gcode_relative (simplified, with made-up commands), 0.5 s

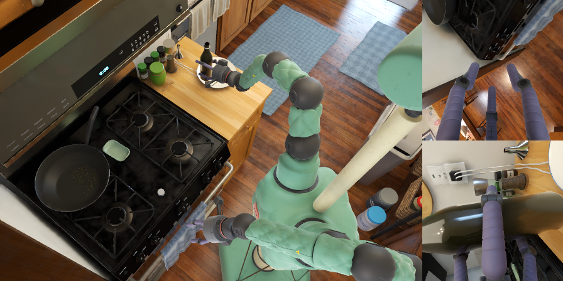R 310 -781 166, 69 -69 -22, -49 -22 -84, 79. L 428 35 274, 58 -21 -79, -80 -35 -49, 51. Camera 454 335 1485, -9 -47 -88, -99 13 3

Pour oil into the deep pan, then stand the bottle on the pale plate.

T1 G91 G1 X-49.3 Y-60.2 Z-45.6 A0.1 B0.0 C-5.6 S69.9
